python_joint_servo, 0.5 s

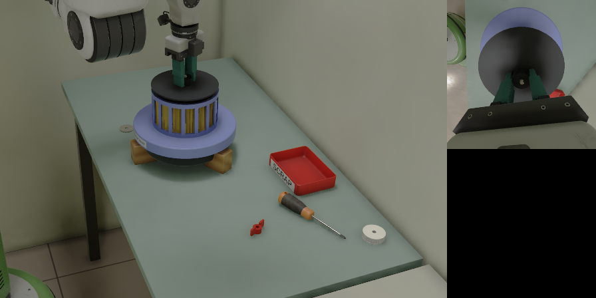R joints -137 90 108 90 -90 -72 71, 321 489 226, 1 0 -100, 42 91 0, 33. Torso joints 513. Base. Camera 760 -981 998, -18 82 -54, 97 24 3
arm.servo_j([-2.389, 1.565, 1.881, 1.576, -1.567, -1.255, 1.246])
arm.gripper.move(0.033)
torso.move(0.513)
base.move(0.000, 0.000, 0.000)

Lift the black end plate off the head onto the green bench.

arm.servo_j([-2.439, 1.671, 1.814, 1.768, -1.628, -1.307, 1.125])
arm.gripper.move(0.023)
